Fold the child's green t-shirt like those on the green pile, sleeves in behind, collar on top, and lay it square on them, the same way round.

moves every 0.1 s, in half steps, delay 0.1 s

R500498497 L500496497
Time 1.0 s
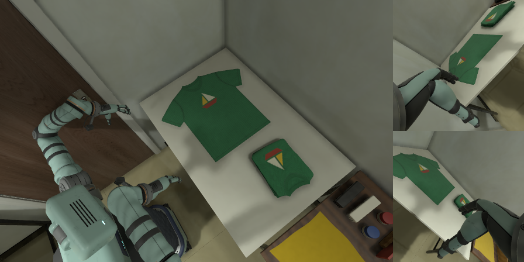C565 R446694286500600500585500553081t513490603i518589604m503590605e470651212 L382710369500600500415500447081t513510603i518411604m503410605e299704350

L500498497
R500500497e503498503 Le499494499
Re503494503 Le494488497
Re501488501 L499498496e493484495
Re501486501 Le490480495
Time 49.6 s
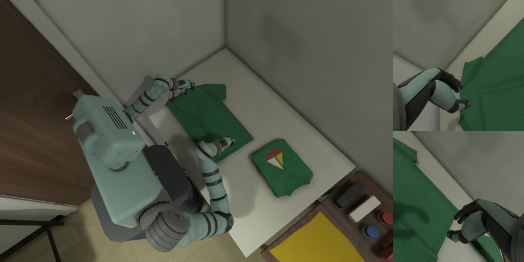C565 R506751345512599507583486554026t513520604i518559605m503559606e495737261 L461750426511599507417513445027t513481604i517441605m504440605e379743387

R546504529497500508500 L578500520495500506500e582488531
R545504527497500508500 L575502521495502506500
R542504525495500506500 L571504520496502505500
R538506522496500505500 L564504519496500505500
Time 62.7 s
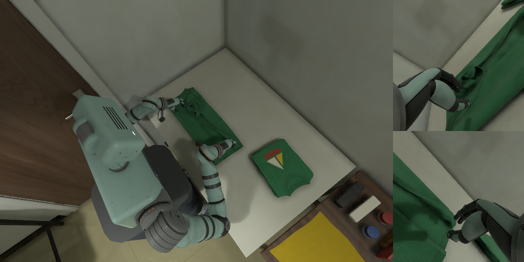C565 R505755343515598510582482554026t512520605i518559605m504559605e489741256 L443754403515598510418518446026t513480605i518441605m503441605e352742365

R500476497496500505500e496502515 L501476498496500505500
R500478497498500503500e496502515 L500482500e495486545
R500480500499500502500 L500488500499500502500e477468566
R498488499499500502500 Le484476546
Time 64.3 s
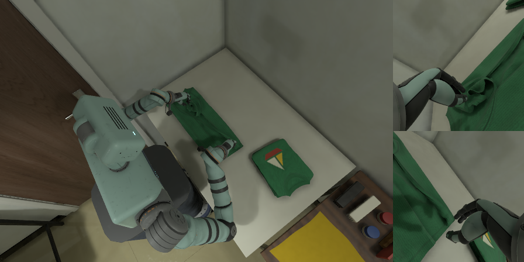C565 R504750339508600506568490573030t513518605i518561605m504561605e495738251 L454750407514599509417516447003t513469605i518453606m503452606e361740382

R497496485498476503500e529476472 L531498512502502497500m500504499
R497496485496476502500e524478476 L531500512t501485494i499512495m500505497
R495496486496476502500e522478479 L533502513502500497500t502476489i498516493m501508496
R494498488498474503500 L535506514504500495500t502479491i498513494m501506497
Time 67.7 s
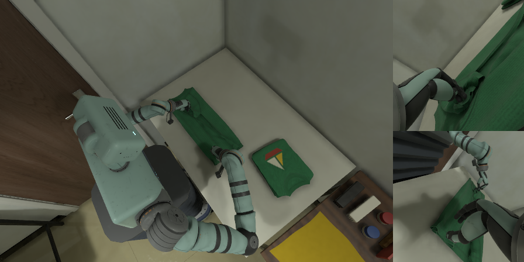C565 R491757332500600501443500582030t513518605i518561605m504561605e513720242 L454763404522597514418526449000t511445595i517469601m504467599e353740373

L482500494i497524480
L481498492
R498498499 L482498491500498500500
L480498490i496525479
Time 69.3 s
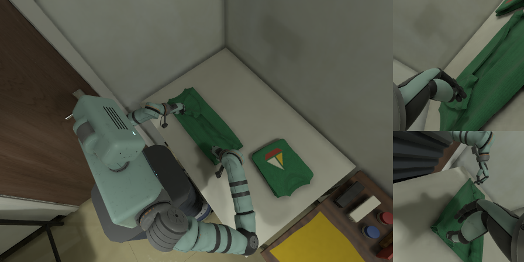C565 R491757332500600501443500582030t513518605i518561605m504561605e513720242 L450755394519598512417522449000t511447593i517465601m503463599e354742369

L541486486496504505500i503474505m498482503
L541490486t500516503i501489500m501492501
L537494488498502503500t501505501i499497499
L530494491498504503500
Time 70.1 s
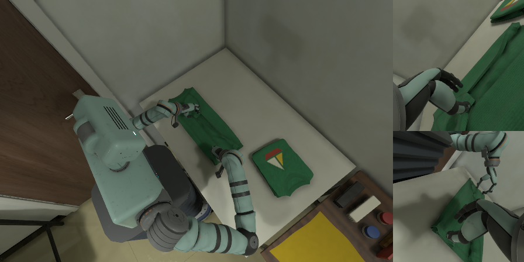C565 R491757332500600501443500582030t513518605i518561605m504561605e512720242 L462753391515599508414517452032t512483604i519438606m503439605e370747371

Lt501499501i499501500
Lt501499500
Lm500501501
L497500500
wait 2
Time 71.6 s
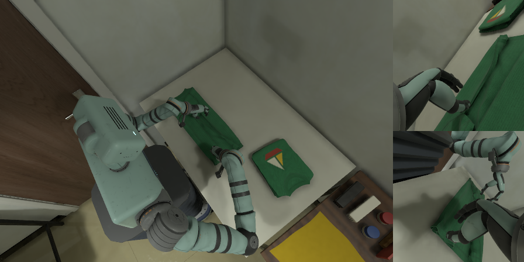C565 R491757332500600501443500582030t513518605i518561605m504561605e512720242 L477750385512599505405513470030t513482604i518439606m503440606e388747378

L548490474498522503500
L549492473499524504500
L548492471499524504500
L543494470499526504500
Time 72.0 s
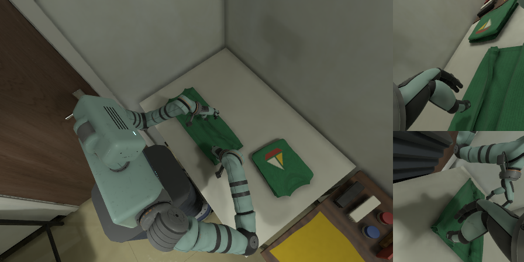C565 R491757332500600501443500582030t513518605i518561605m504561605e512720242 L488749379509600502401509487030t513482604i518439606m503440606e400745381

L540496468499528504500
L538496464500530503500
L537498463500532503500
L538500461500534503500
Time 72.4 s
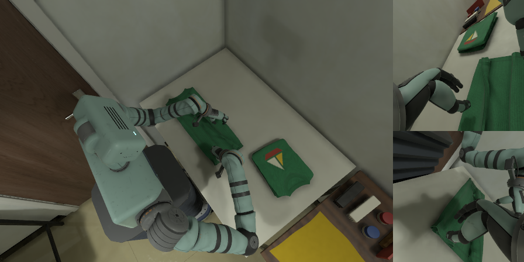C565 R491757332500600501443500582030t513518605i518561605m504561605e512720242 L498749372505600501401505510030t513482604i518439606m503440606e410741384

L537500463500534503500
L534502463500534503500
L531504463500532503500
L529504467500532503500
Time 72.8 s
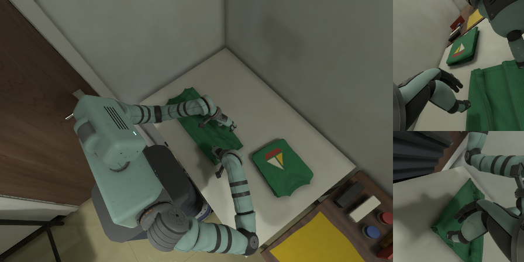C565 R491757332500600501443500582030t513518605i518561605m504561605e512720242 L505750365503600501405502533030t513482604i518439606m503440606e418738385

L525504468500532503500
L519504472500532503500
L516504477499528502500
L513504480500526500500
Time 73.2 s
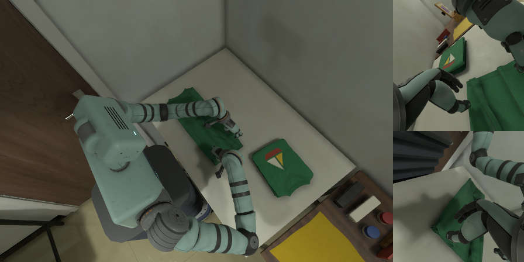C565 R491757332500600501443500582030t513518605i518561605m504561605e512720242 L512752357500600501418499557030t513482604i518439606m503440606e427732385

L509504482500524500500e520484503
L508504483500520500500e519480512
L507506488498518499500e517484508
L506506489498518499500
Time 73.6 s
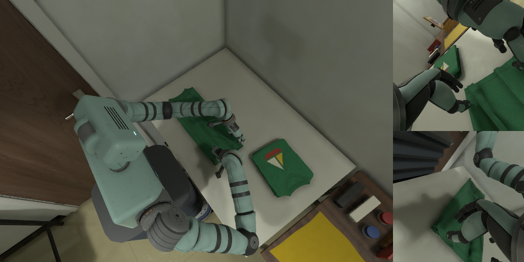C565 R491757332500600501443500582030t513518605i518561605m504561605e512720242 L514754353500600501429499571030t513482604i518439606m503440606e432729386

L506504489500518500500
L502506491500516500500
L501504493500514500500
L501502496500512500500e509488505
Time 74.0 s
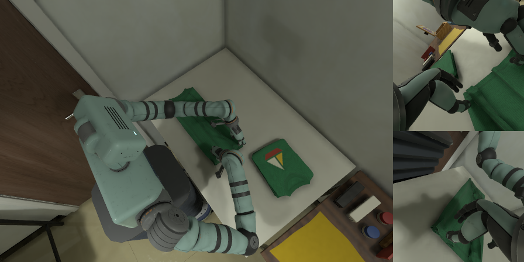C565 R491757332500600501443500582030t513518605i518561605m504561605e513720242 L516756351500600500439500579030t513482604i518439606m503440606e434727385

hold
L497498500
hold
hold
R497506500 L498506499
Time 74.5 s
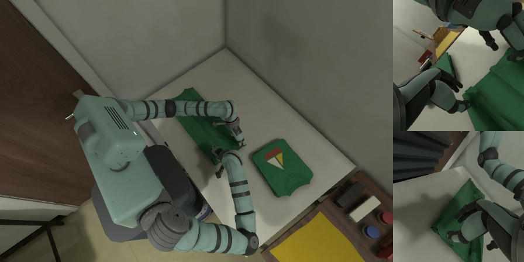C565 R491757332500600501443500582030t513518605i518561605m504561605e512720242 L516756350500600500442499582030t513482604i518439606m503440606e435726386

R496516502 L498516499
R496522505499498502500 L497522498
R495524506 L497526498e496502502
R495526506498500499500 L497528498e497496510
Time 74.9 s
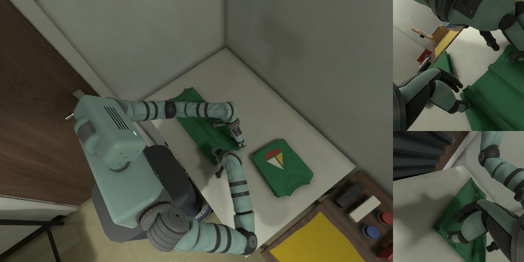C565 R491761332499600500443499582030t513518605i518561605m504561605e511723243 L516761350500600500442499582030t513482604i518439606m503440606e434727385

R496526505 L496526499498500499500
R496522505 L497522498
R495518503 L497516498
R496508502 L498508499
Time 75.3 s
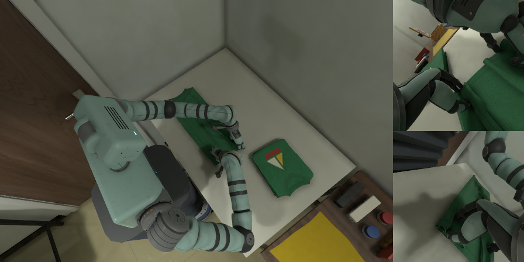C565 R490767334500600499443500582030t513518605i518560605m504560605e509725244 L516767350500600500442500582030t513482604i518439606m503440605e433728385

R498504499 L497506500m500499500
Rt500506500i500496501m500496501 Lt500496500i500505499m500503500
hold
Rt501502500i500501500m500501500 Li500504500
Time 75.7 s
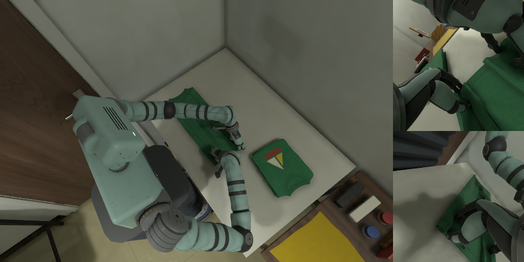C565 R490767334500600500443500582029t512518605i518559605m504559605e509725244 L516767349501600499442501582029t512482604i518440605m503441605e433728385

Rt503523492i499486495m500493497 Lt501499500i500499500m500499501
Rt505539480i499474488m500486494 Lt503477493i500513496m501506498
Rt506542475i499471486m500484494 Lt506459480i499526489m501513495
Rt504527483i499480490m500490496 Lt508452466i499533481m501518492
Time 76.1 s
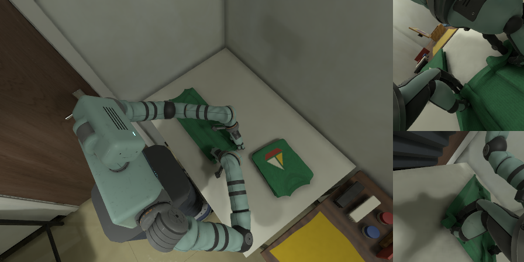C565 R490767334500600500443500582002t514535600i517549603m504552603e509726244 L516767349500600500442500582019t513477604i518445604m503445604e433728385

Rt503522488i499483493m501493498 Lt506465475i499526485m500513494
Rt503523487i499481492m501491497 Lt506468477i499525486m500511495
Rt506535473i498472484m501485494 Lt507464472i499529483m500514494
Rt507537470i499470481m500484492 Lt508463470i499531481m501515493
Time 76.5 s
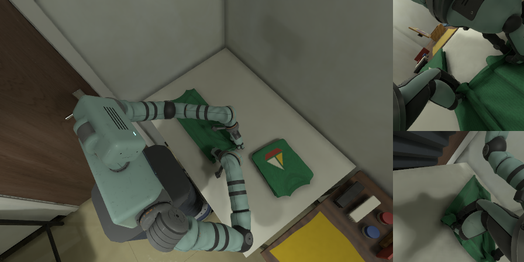C565 R490767334500600500443500582001t514536601i516549604m504550603e509726244 L516767349500600500442501582001t513465600i517451603m503451602e433728385

Rt508538468i500468480m500483492 Lt508462469m501516493
Lt509461468i499532479m503516492
Rt506539467i498468479m497483491 Lt509460467i498533479m502517492
Rt507540466i498467478m498482491 Li498533478
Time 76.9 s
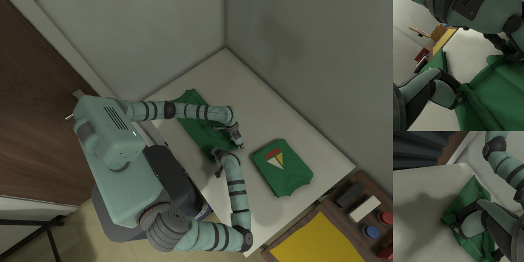C565 R490767334500600500443500582000t515536601i518548604m507548604e509725244 L516767349500600499442501582000t513465601i517452604m504452603e433728385

Rm499482490 Lt508459466i498534478m501518491
Rt507540465i498466477 Li498534477m501518490
Rt508541465m501482490 Lt509458465
Li498534476m501518489
Lm501519489
Rt508542464i498465476m501481489 Lt509457464i498535476
hold
Lt509457463i498535475
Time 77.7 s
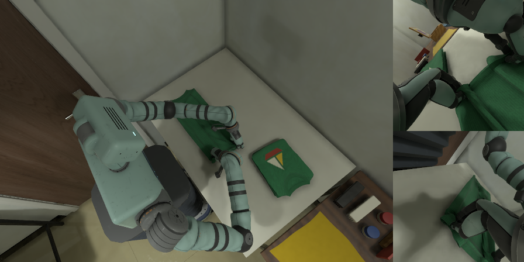C565 R490767334500600500443500582000t515536602i518548605m503547605e509725244 L516767349500600499442501582000t514466602i518453605m504454605e433728385

Rt508542463 Lm501519489
Li497536475
hold
Lt509456462
R501498498500500500500i498464475 L497498500502500501500i497536474m501519488
R504488495 L500488497m501520488
R505478494502500501500m502481489 L504478495503500502500
R505468491503500502500 L503470492504500501500
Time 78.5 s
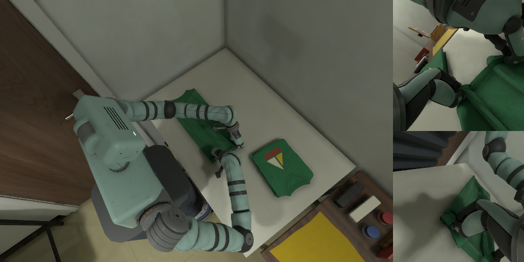C565 R491766333499600500443500582000t515536602i518548605m503547604e510724243 L516766349499600500442499582000t514465602i518453606m504455605e435727385

R504464488503500502500 L504464488504500501500i497537473
R505464487503500502500t508543463e504490485 L505464487505500504500
R508466486505500504500e504490482 L507464485505500504500t509456462e526472503
R510468485505500504500t508543462 L510466485505500504500e528466509
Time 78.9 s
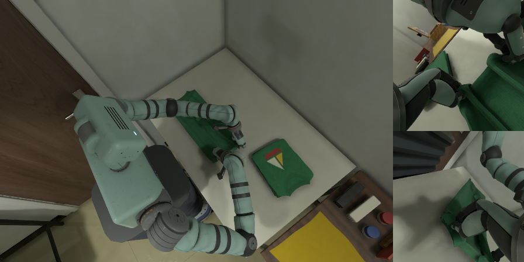C565 R492759331498600503443497582000t515537602i518549605m503546605e511722240 L517759347498600504443496582000t514465602i518453606m504455605e438724386

R511470483505500504500i497463474m502481488 L511468483503500502500e529466505
R511472483505500504500 L511470483503500502500
R508474483503500502500 L508474483503500502500
R507480485503500502500 L507480485503500502500
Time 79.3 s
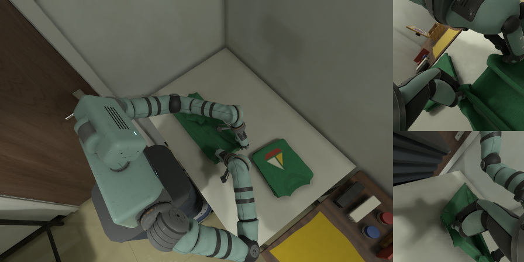C565 R495752327495600507443491582000t515537602i518549606m503546605e513718234 L520752343495600507443491582000t514465602i518452606m504455605e445716386

R505488491 L505486491
R500494497
hold
hold
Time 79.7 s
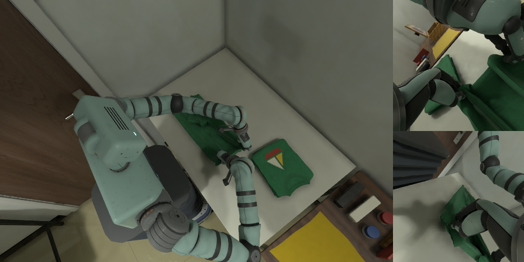C565 R496750325494599508443490581000t515537602i518549606m503546605e513717233 L522750341494599509443490581000t514465602i518452606m504455605e446715385

hold
hold
hold
R497498500
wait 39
Lt508456461
hold
R500494497 L499492494
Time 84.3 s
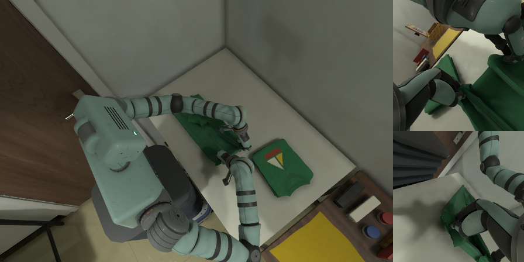C565 R496750325494599508443490581000t515537602i518549606m503546605e513717233 L521750341494599508443490581000t514465603i518452606m504455605e446715385

R503488492503500500500 L503486490
R508482486 L507482485502500501500
R509478482502500501500 L509478482
R510474480502500501500 L512474481503500500500
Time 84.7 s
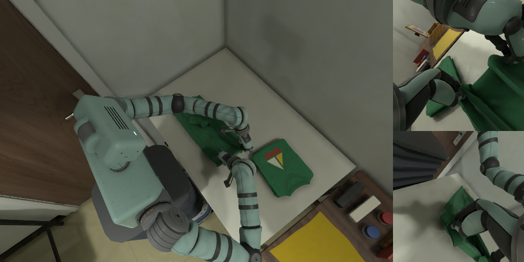C565 R498747323493599509443488581000t515537602i518549606m503546605e513714229 L523747338493599509443489581000t514465603i518452606m504455605e449712383

R512474479502500501500 L512472481503500500500
R513472477502500501500 L512472479502500501500
R513470477503500502500 L513470477503500502500
R513470477 L511468476
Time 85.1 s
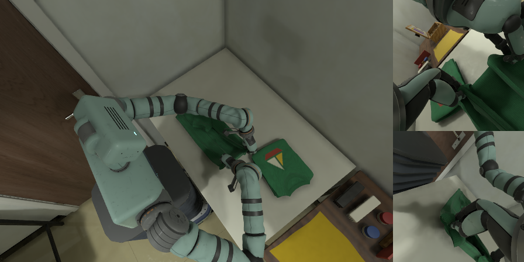C565 R501741318492599511443486581000t515537602i518549606m503546605e514710224 L527742333492599511443486581000t514465603i518452606m504455605e454707379

R513470477 L513468477
R514470478 L513470477
R513472480 L512470479
R510472480 L510472480
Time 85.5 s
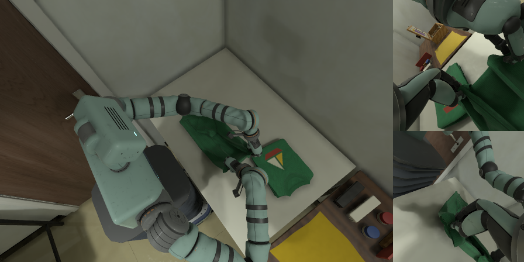C565 R504736313492599512443486581000t515537602i518549606m503546605e514705220 L530736329492599512443486581000t514465603i518452606m504455605e457703376

R509474482 L509474482
R510478485 L508476483
R507480488 L507480488
R503486492 L503484492
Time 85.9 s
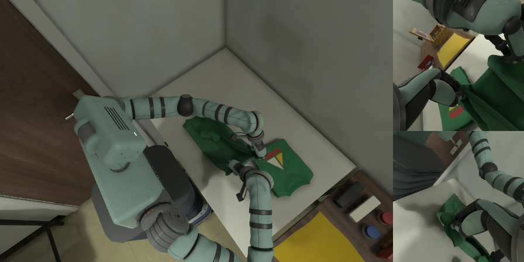C565 R507731309492599512443486581000t515537602i518549606m503546605e514700216 L533731325492599512443486581000t514465603i518452606m504455605e461698371

R500492497
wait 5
L496496502
hold
hold
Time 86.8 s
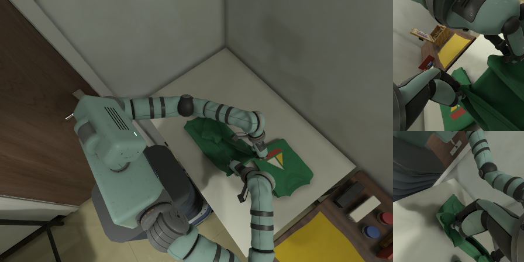C565 R508730308492599512443486581000t515537602i518549606m503546605e514699215 L533730324492599512443486581000t514465603i518452606m504455605e461697371

R496496502 L496496502
R491494508498500499500 L491494508498500499500
R486494517497500498500 L485492516497500498500
R482492524495500496500 L482492524495500496500
R480490525495500496500 L481492528495500496500
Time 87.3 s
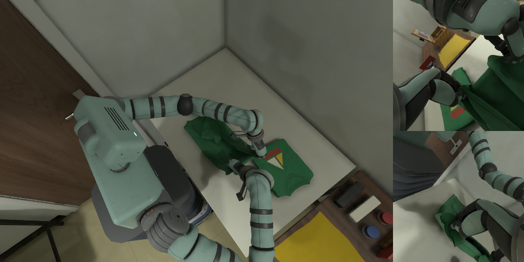C565 R506730311493599510443488581000t515537602i518549606m503546605e516699219 L531730326493599510443488581000t514465603i518452606m504455605e459699375

R479490527495500496500 L479492530495500496500
R478492528497500495500 L478492528494500498500
R478494528495502496500e513508538 L477492530494500498500
R475492532495502496500 L475492532495500496500
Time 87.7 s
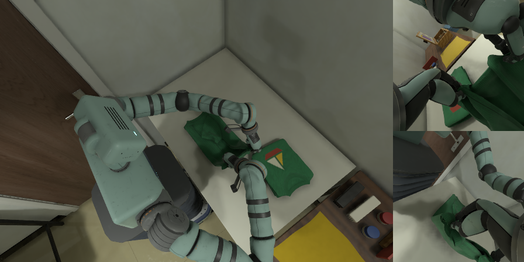C565 R502729317496600506443493582000t515537602i518549606m503546605e520700227 L527728333496600506443493582000t514464603i518452606m504455605e454703383

R474492533494500495500 L474494533494500495500e476510537
R473494535494500495500 L474494536492500497500e473510537
R473496537494500495500 L473496537492500497500
R473496537494500495500 L473496537494500495500
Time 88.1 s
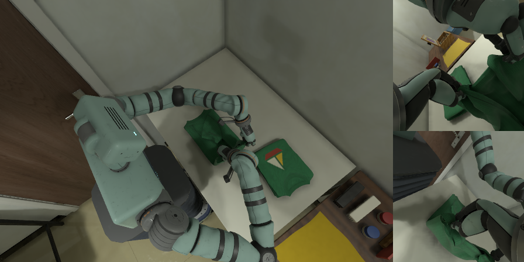C565 R497728324500600501443499582000t515537602i518549606m503546605e523699238 L522728340499600501443499582000t514464602i518452606m504455605e448706391

R470496538494500495500 L472496539494500495500
R469496539492500494500 L471498541492500497500
R471498541492500494500 L471500541491500495500m501519488
R470500542492500494500 L470500542491500493500
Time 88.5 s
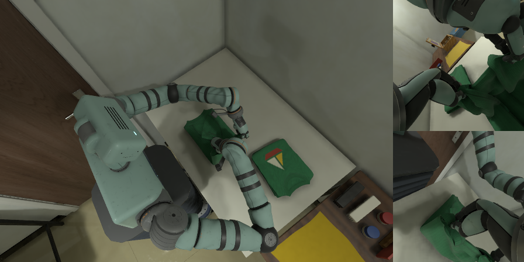C565 R491728333504600495443506582000t515537602i518549606m503546605e526698251 L517728349503600495443506582000t514464602i518452606m504455605e440710398

R468502541492500494500 L468502541492500494500
R468504541492500494500 L467504543491500495500
R470506542492500494500e493500568 L470506542491500495500
R468506541492500494500e488500567 L470508542492500494500
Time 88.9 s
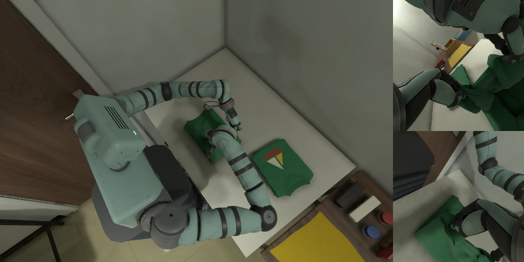C565 R485729342509599488443514581000t515537602i518549606m503546605e525696267 L510729358508599488443514581000t514464602i518452606m503455605e429715404

R469508539492500494500e487494566 L470508542491500493500
R470508538491500493500e485492562 L469508539491500493500
R472510536491500493500 L472512536489500494500
R472514536492500494500 L473514537489500494500e462522500
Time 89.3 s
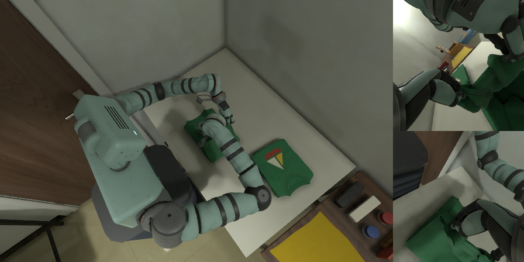C565 R479732351514597481444523580000t515537602i518549606m503546605e522694281 L504731367514597481444523580000t514464602i518452606m503455605e419720407

R474518536492500494500 L474520536492500494500e462524496
R476522534491502493500 L474522533492500494500e464522497
R475524532491500493500 L474526533489500494500
R477526530492500494500 L475528532491500493500
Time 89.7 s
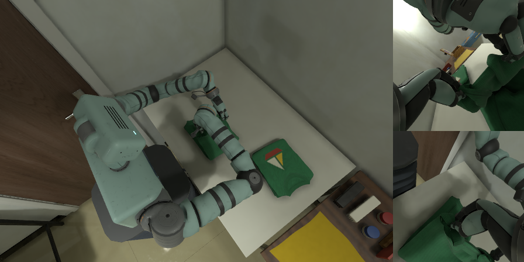C565 R473737359518595473446532578000t516537602i518549606m503545605e516694293 L498736376518595474445532578000t514464602i518452606m503455605e410725406

R478526528493500492500 L478526528492500494500
R479526527493500492500 L479526527491500495500
R480526525494500495500 L480528525492500494500
R483526522495500496500 L483526522494500495500
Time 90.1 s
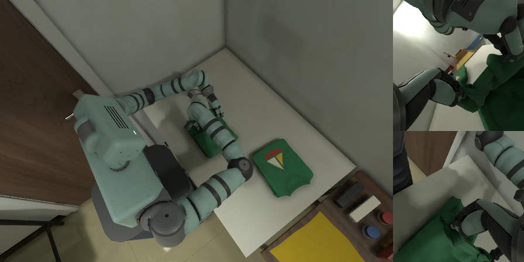C565 R469742365523592468448540575000t516537602i518549606m503545604e510694300 L494742382522592468447539575000t514464602i518452606m503455605e405728405

R484524520495500496500 L484526520495500496500i497539472
R484524518495500496500 L485524519495500496500
R485524516497500495500 L486524517495500496500
R488522516497500495500i496462473m501486490 L486524515495500496500
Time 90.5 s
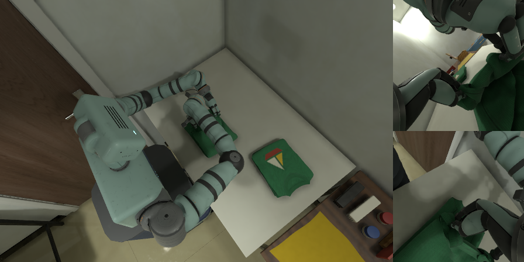C565 R465750371526589463449545573000t517538602i518549606m504541603e502696308 L490749388526589463449545573000t514464602i518451606m503456605e400731403

R489522514497500498500 L487522513497500498500
R489522511497500498500 L490520513497500498500m501520487
R490518510497500498500m501486491 L491520511497500498500
R491514508497500498500 L491516508497500498500
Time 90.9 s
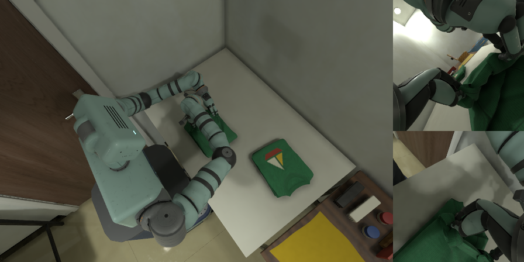C565 R463755375528587460450549571000t517538602i518549606m504541603e496698312 L488755391528587460450549572000t515464602i518451606m504455605e398733402

R495508503e488496509 L495508503
hold
hold
hold
